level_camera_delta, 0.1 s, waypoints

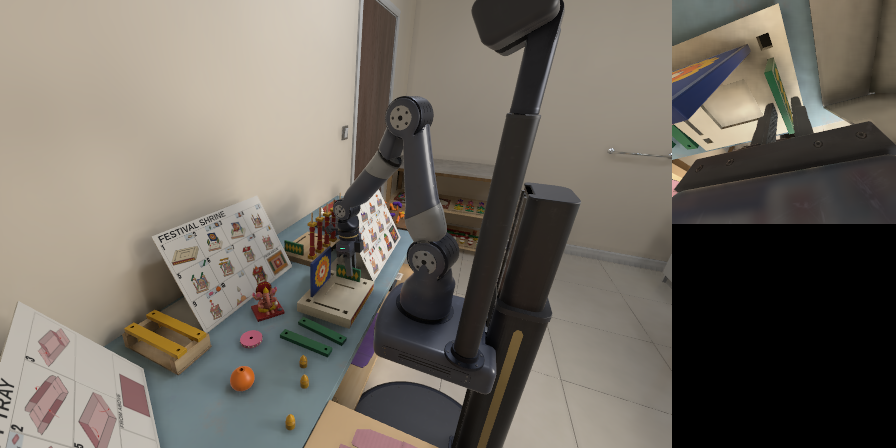R 69 561 925, 11 99 -5, 42 0 91, 22. Base. Camera 632, 1 39 92, 100 -3 0

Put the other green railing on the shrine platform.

R500470500500500501500 B500500500
